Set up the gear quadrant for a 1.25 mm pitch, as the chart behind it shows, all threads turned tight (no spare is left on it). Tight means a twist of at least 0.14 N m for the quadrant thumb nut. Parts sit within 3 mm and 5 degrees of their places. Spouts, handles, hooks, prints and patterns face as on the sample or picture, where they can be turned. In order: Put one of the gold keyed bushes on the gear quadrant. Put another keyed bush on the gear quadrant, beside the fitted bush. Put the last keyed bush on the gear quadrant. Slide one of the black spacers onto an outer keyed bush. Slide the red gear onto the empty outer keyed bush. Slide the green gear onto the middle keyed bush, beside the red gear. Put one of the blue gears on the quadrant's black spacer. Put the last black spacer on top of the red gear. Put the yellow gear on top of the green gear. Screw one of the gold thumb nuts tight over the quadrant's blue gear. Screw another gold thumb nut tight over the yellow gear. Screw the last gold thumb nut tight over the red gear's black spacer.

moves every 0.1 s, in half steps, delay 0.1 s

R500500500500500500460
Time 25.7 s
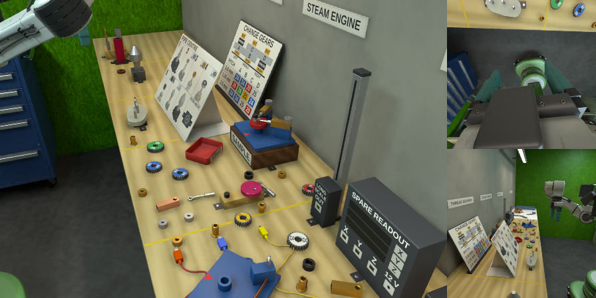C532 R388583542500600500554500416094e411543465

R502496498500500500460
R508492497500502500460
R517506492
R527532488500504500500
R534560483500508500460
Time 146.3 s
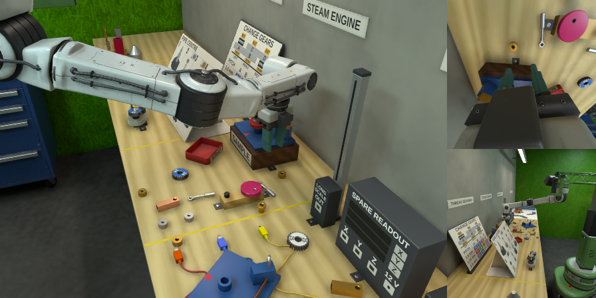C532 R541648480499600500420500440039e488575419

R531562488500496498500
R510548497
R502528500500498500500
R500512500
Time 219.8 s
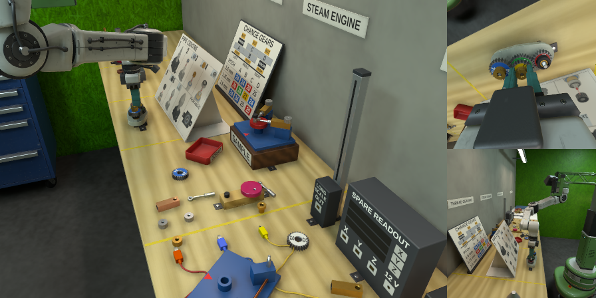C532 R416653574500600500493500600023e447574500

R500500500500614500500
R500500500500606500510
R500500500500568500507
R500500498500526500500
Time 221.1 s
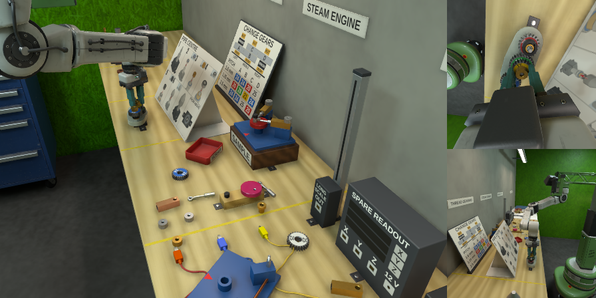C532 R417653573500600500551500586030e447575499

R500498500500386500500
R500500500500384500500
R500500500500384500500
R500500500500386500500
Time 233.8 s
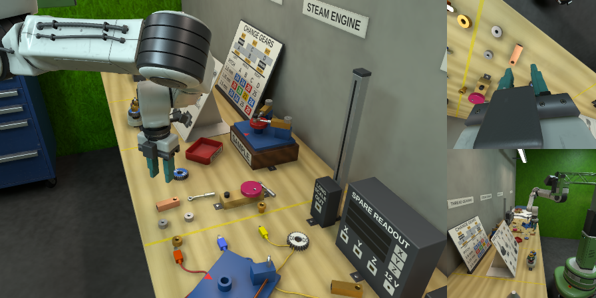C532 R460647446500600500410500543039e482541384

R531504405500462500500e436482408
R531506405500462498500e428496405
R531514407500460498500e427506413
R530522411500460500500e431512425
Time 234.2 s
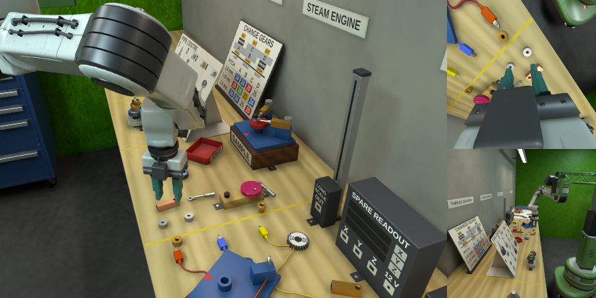C532 R467649423500600500401500513039e465535361

R524534428500464500500e441532438
R517544447500470500500e460546459
R508540471498480500500e481540478
R505526489498490500500e493532491
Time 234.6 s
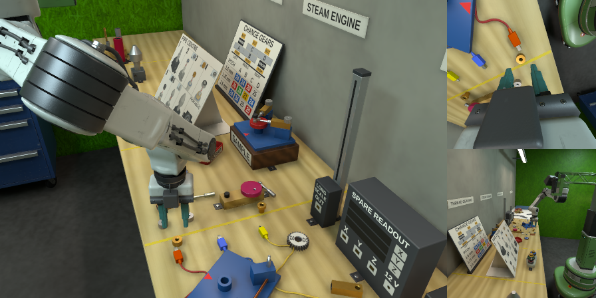C532 R471657411500600500400500492039e456543351

R502512500e497520496
hold
hold
hold
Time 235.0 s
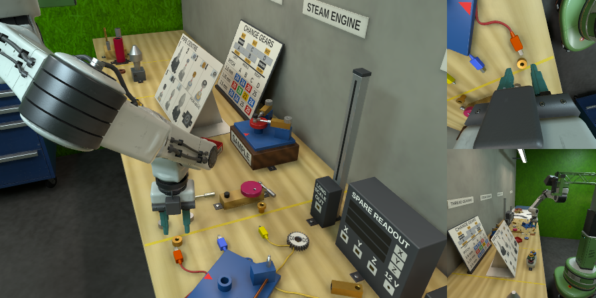C532 R471658411500600500400500491039e456546351

hold
R500510498
R498524498
R498534498e491542491
R500536500e480558485
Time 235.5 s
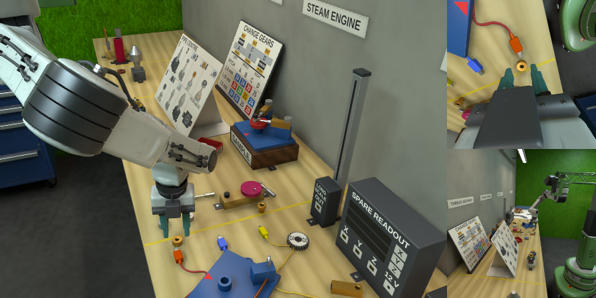C532 R471663411500600500400500490039e455550350

R500534500
R500528500
R500516500
hold
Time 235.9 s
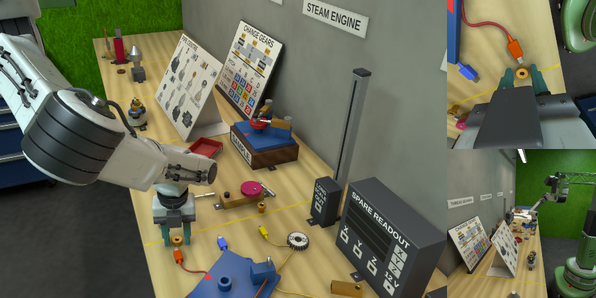C532 R471669411500600500400500490039e454557350

R500500500
R500500500500500500474
hold
hold
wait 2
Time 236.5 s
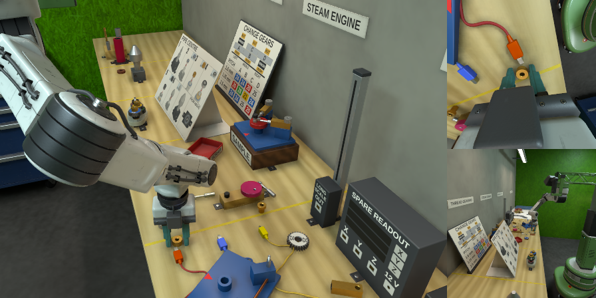C532 R471669411500600500400500490024e454557350

hold
hold
hold
R500482500
R498464500500498500500
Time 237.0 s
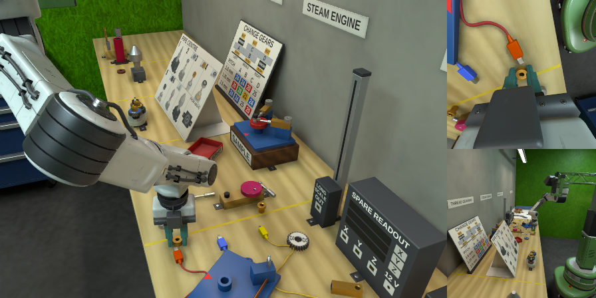C532 R471669411500600500400500490023e454557350

R497440507500488500500
R493424519500478500500
R484422547500470500500
R476434572500466500500
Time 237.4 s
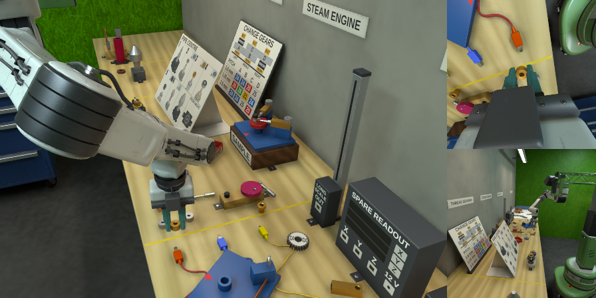C532 R469653416500600500403500476023e456545351

R470456591500466500500
R466474600500464500500
R464488604500464500500
R464494604500464502500
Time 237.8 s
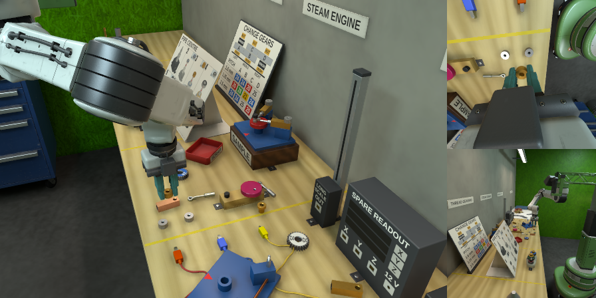C532 R464647433500600500411500455023e467544361

R464496604500464502500
R465496606500464500500e564538610
R465496606502466500500e553536616
R464498604502466500500
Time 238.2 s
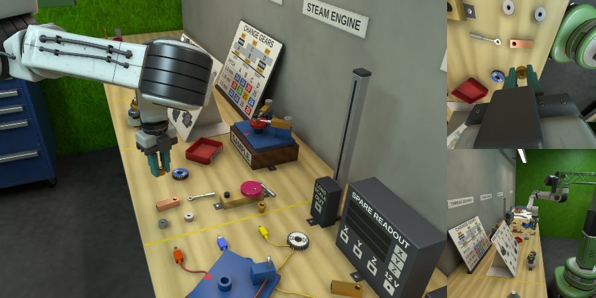C532 R455646458500600500428500431023e485552390

R464498604500464500500
R464496604500464500500
R465494606502464500500
R464494604502464500500
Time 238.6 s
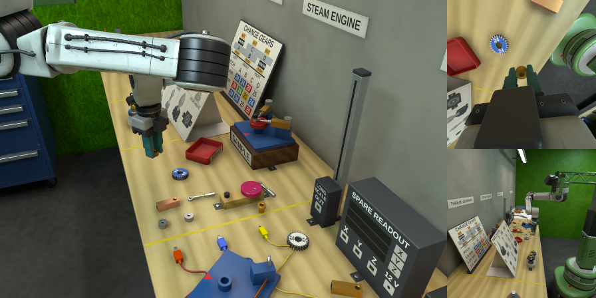C532 R448646478500600500446500416023e490555411

R465496606500464500500
R466496606500464500500
R466496606502464500500
R464496604502466500500
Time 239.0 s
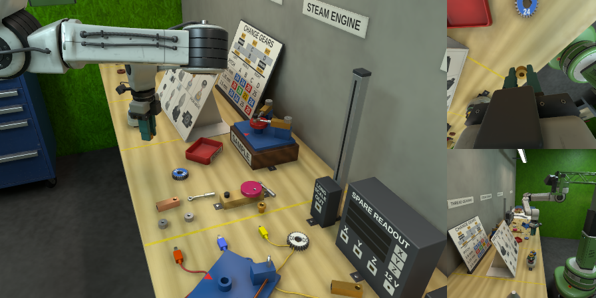C532 R440645503500600500473500404023e489558443

R464496604500466500500
R464496604500464500500e465512598
R464494604502464500500e461512592
R464496604502464500500
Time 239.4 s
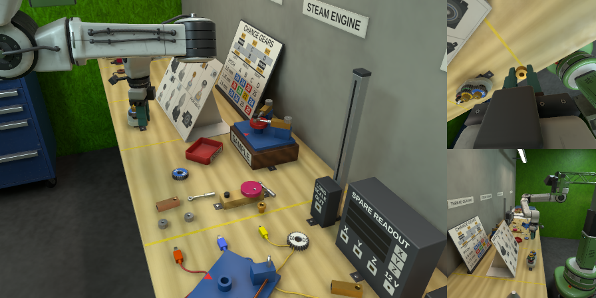C532 R432644525500600500499500400023e481560464

R466494604502464500500
R466496604500464500500
R466496606500466500500
R464496604502466500500
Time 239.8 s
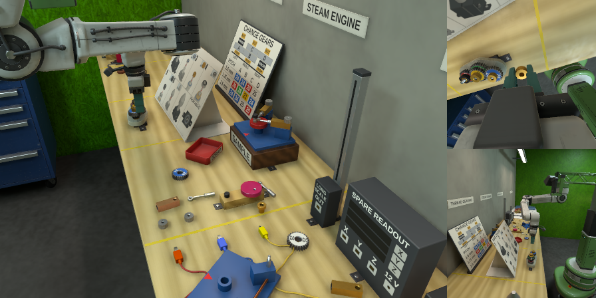C532 R426643545500600499522499402023e473561478

R464496604502464500500
R464496604502464500500
R465500606502464500500
R468506601502466500500
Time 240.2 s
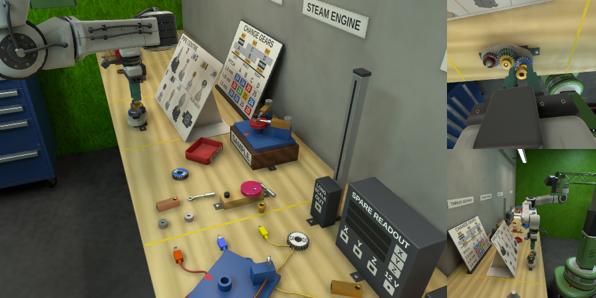C532 R418643567500600500547500411023e457563495

R472518587502470500500
R479526568502474500500
R489526540502484500500
R498522514502492498500
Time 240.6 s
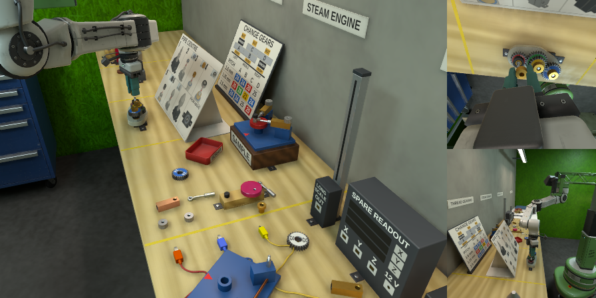C532 R412647584499600500564500423023e437567507

R502512502
R500506500
hold
hold
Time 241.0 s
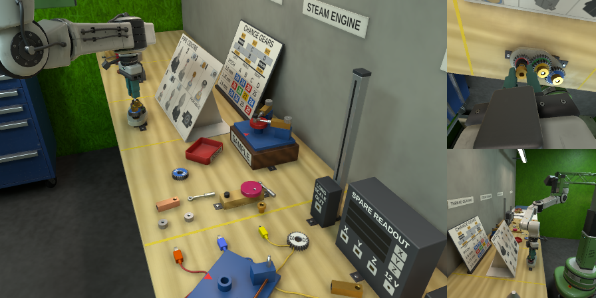C532 R412649585500600500566500425023e434569508

hold
R502500500
R502504500
R500506500
R500508500
R500510500
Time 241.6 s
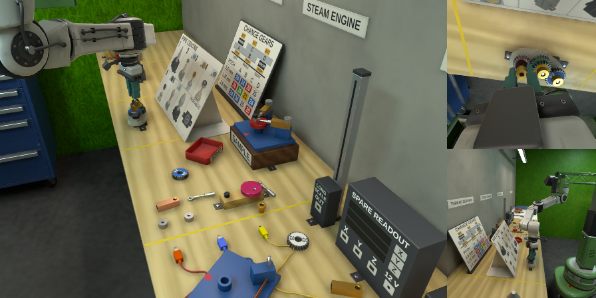C532 R412650585500600500566500424023e433570508

R500512498
R500508498
R500498500
hold
hold
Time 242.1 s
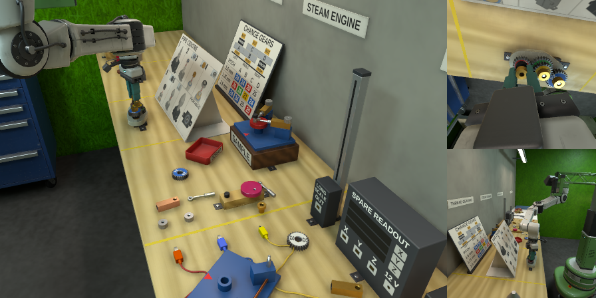C532 R412652585500600500566500425023e433570508

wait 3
R500498500500544500500
R500498500500590500500
R500500500500610500500
R500500500500610500500
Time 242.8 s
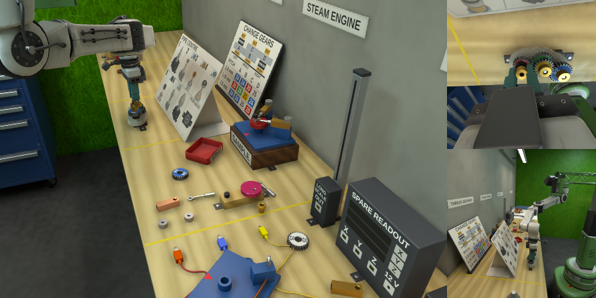C532 R412652585500600500530500404023e432570508

R500500500500610500500
R500500500500610500500
R500500500500610500500
R500500500500612500500
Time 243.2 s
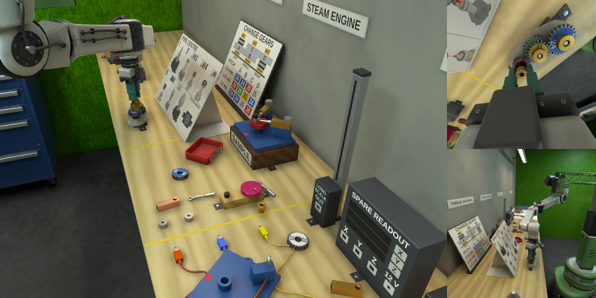C532 R412652585500600500461500408023e432571508

R500500500502612500500
R500500500502610500500
R500500500500610500500
R500500500500612500500
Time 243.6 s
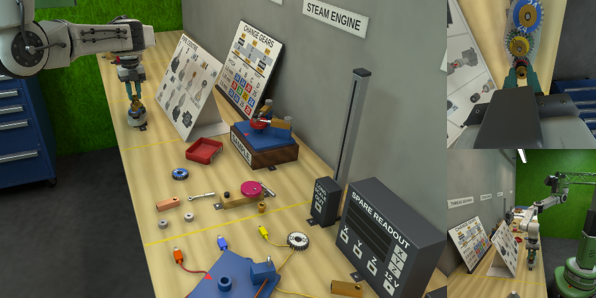C532 R412652585500600500406500465023e432570508

R500500500500612500500
R500500500500610500500
R500500500500610500500
R500500500500610500500
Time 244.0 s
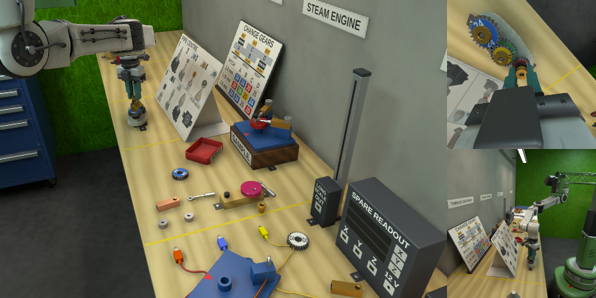C532 R412652585500600500410500544023e432570508

R500500500500612500500
R500500500500612500500
R500500500500610500500
R500500500500610500500
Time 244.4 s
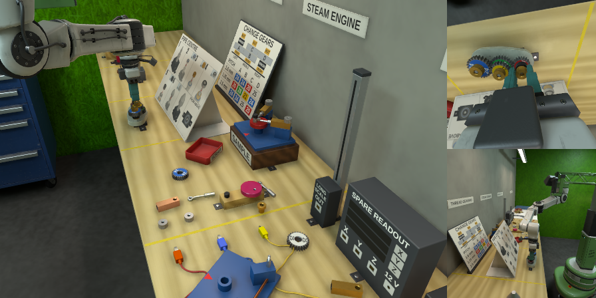C532 R412652585500600500480500598023e433570508

R500500500500612500500
R500500500500612500500
R500500500500610500500
R500500500500602500510
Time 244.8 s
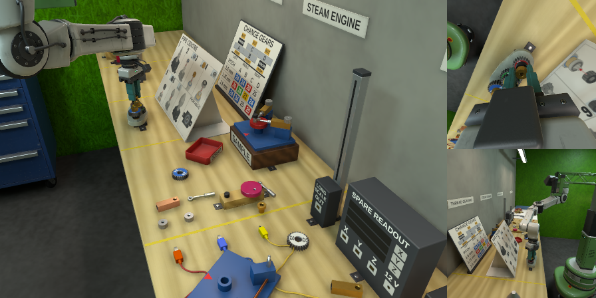C532 R412652585500600500549500587023e433570508

R500500500500566500507
R500500500500526500500
hold
hold
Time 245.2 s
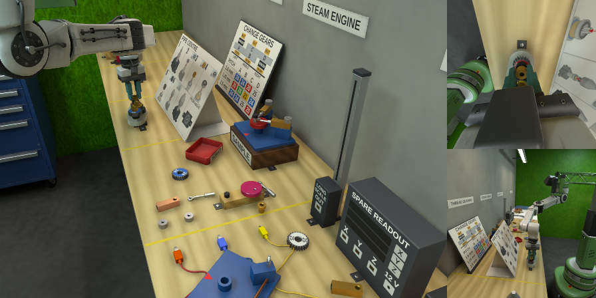C532 R412652585500600500584500553025e433570508

hold
hold
hold
R500498498500454500500
R500498500500406500500
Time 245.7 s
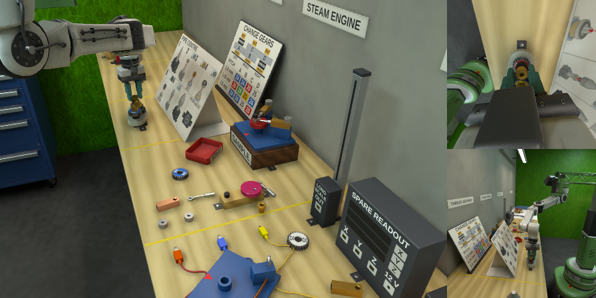C532 R412652585500600500577500563030e433570508

R500498500500388500500
R500500500500386500500
R500500500500386500500
R500500500500386500500
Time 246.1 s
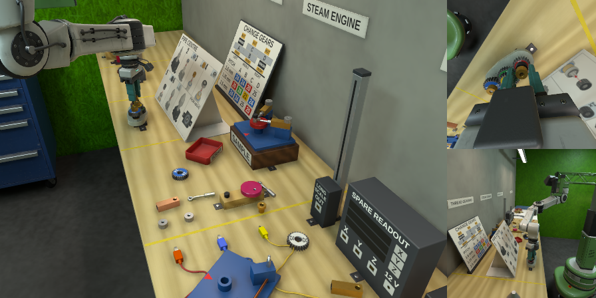C532 R413652585500600500516500599030e432570508

R500500498500386500500
R500498498500384500500
R500498500500384500500
R500498502500386500500
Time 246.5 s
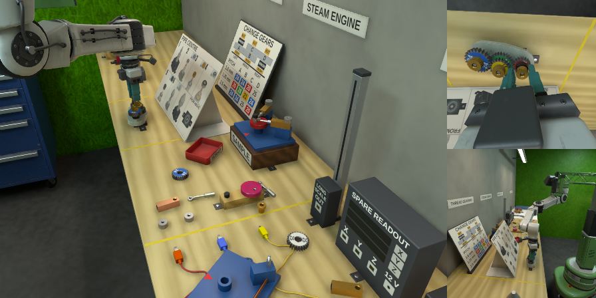C532 R412652585500600500429500571030e432570508

R500500500500386500500
R498500500500386500500
R498500500500386500500
R500500500500386502500
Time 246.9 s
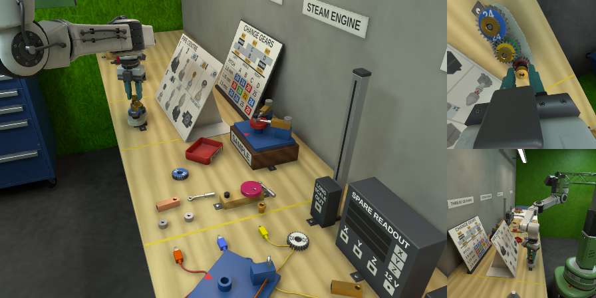C532 R412652585500600500400500495030e432571508

R500498498500386502500
R500498500500386500500
R500498500500384500500
R500500500500384500500
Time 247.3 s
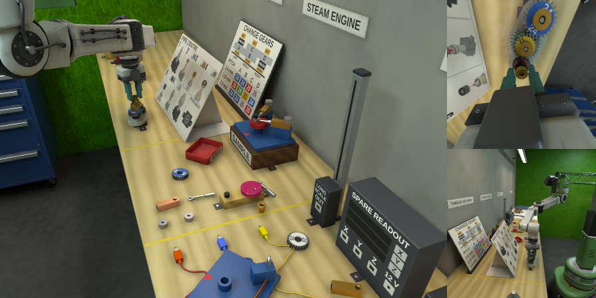C532 R412652585500600500429500429030e432571508

R500500500500386500500
R500500500500386500500
R500500498500386500500
R500500498500386502500
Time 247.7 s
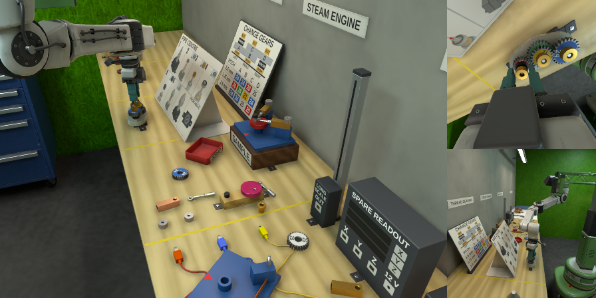C532 R412652585500600500505500400030e432571508

R500498500500386500500
R500498500500386500500
R500498500500386500500
R500500500500394500500
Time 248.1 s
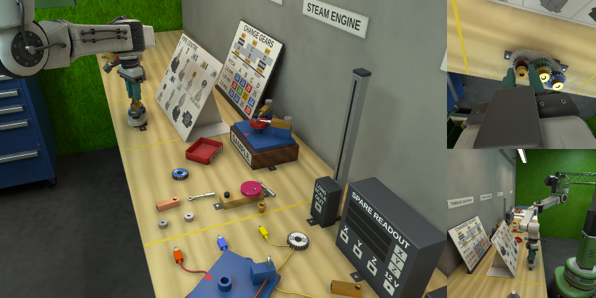C532 R412652585500600500578500437030e433571508

R500500500500432500500
R500500500500474500500
hold
R500498500500500500482
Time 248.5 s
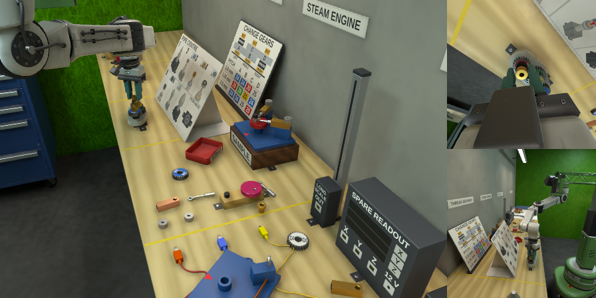C532 R412652585500600500596500473030e433571508

hold
hold
R500500498
hold
hold
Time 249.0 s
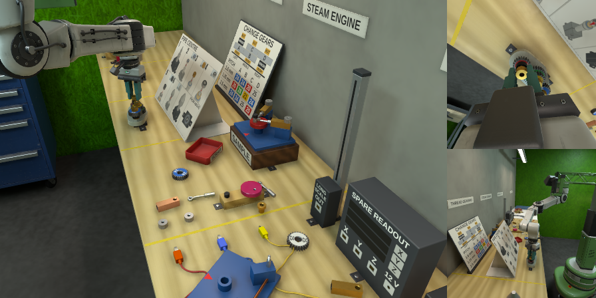C532 R412652585500600500596500473024e433571508

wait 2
R500500498500546500500
R500500498500592500500
R500500498500614500500
R500500498500616500500
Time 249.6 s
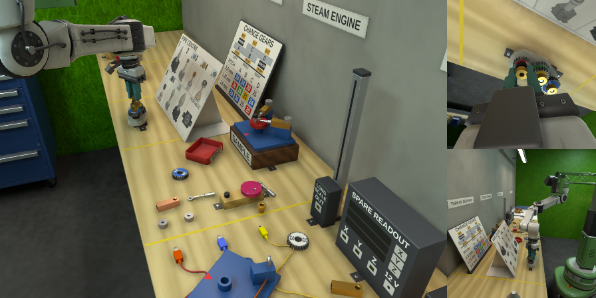C532 R412652585500600500577500436024e433571508

R500500498500616500500
R500500500500616500500
R500500500500616500500
R500500500500616500500
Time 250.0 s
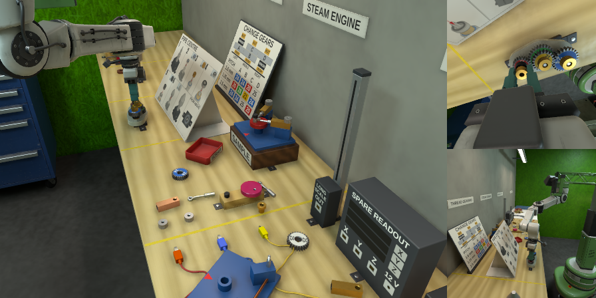C532 R412652585500600500503500400024e432571508

R500500500500614500500
R500500500500614500500
R500500500500614500500
R500500500500614500500
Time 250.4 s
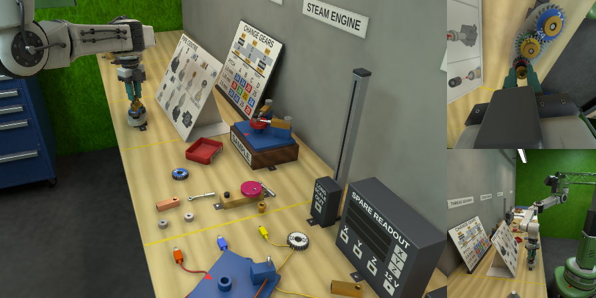C532 R412652585500600500421500438024e432571508

R500500500500616500500
R500500500500616500500
R500500500500614500500
R500500500500614500500
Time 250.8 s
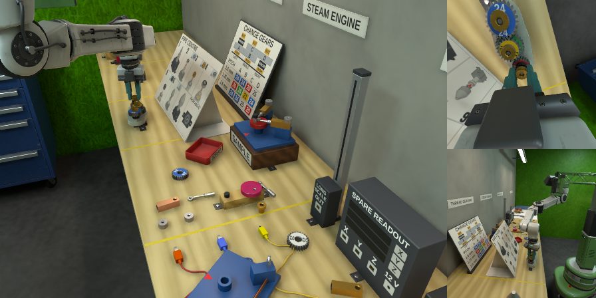C532 R412652585500600500400500507024e432571508

R500500500500614500500
R500500500500614500500
R500500500500616500500
R500500500500616500500
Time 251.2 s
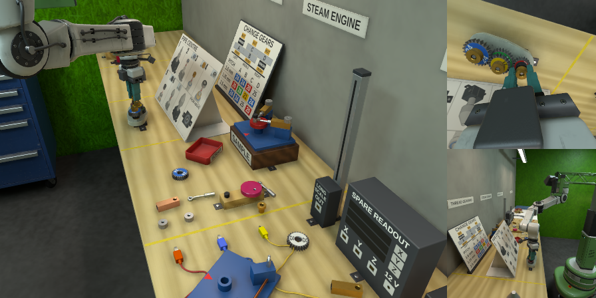C532 R412652585500600500447500585024e433571508

R500500500500614500500
R500500500500614500500
R502500500500614500500
R502500500500614500500
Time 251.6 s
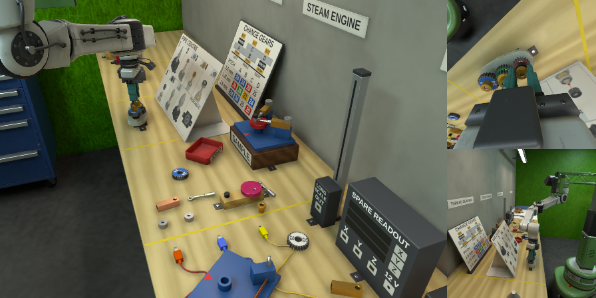C532 R412652585500600500518500598024e433570508

R502500500500616500500
R500500500500608500510
R500500500500568500506
R500500500500526500500
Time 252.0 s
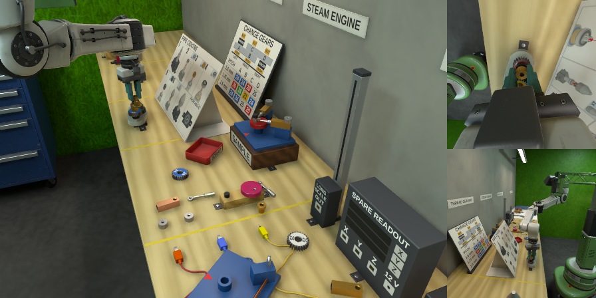C532 R412652585500600500583500555024e432570508

hold
R500500498
hold
hold
